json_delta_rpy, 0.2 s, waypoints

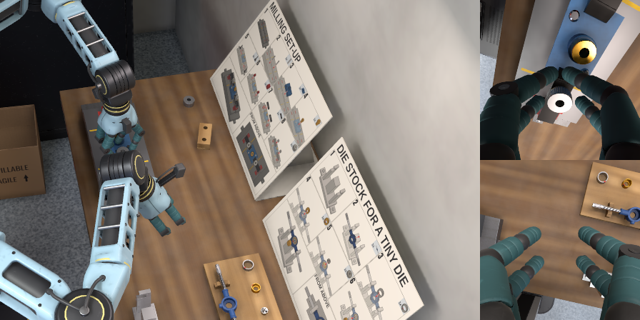R 463 -139 1036, 42 10 -90, 24 -97 0, 38, tips 19 -27 131, 19 27 131, -19 27 131, -19 -27 131. L 412 142 948, 0 0 -100, 93 38 0, 3, tips 19 10 131, 19 -10 131, -19 -26 131, -19 26 131. Base. Camera 224 -1083 2387, 24 60 -76, 96 -28 8

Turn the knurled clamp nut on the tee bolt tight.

{"right": {"position": {"x": 0.1, "y": 0.1, "z": 0.1}, "thumb": {"thumb_x": 0.0, "thumb_y": -0.4, "thumb_z": -0.7}, "index": {"index_x": 0.0, "index_y": 0.3, "index_z": 0.1}, "middle": {"middle_x": 0.0, "middle_y": 0.8, "middle_z": 0.4}, "ring": {"ring_x": 0.0, "ring_y": -0.3, "ring_z": 0.1}}, "left": {"position": {"x": -8.6, "y": -7.6, "z": 0.1}, "rotation": {"roll": 0.1, "pitch": 0.6, "yaw": 37.5}, "thumb": {"thumb_x": 0.0, "thumb_y": -0.1, "thumb_z": 0.0}, "index": {"index_x": 0.0, "index_y": 0.4, "index_z": 0.0}, "middle": {"middle_x": 0.0, "middle_y": 0.1, "middle_z": 0.1}, "ring": {"ring_x": 0.0, "ring_y": -0.1, "ring_z": 0.1}}, "base": {"forward": -0.1, "left": 0.2, "turn_left": 0.0}}
